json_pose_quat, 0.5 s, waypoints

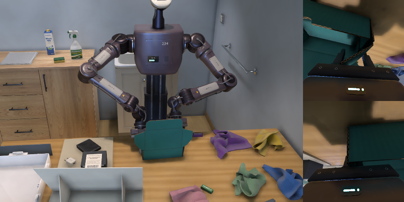R 506 -113 23, 62 5 -78, -9 100 -1, 9. L 480 82 66, 62 4 -78, -20 97 -11, 52. Base. Camera 1869 -143 1067, -88 5 -48, 5 100 1
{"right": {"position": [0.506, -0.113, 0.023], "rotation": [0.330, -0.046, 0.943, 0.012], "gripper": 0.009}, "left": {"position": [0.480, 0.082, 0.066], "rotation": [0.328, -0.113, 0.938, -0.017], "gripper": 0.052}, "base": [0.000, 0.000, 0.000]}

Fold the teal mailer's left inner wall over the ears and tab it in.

{"right": {"position": [0.511, -0.112, 0.021], "rotation": [0.331, -0.044, 0.942, 0.013], "gripper": 0.007}, "left": {"position": [0.493, 0.081, 0.079], "rotation": [0.346, -0.110, 0.932, -0.026], "gripper": 0.046}, "base": [0.000, 0.000, 0.001]}
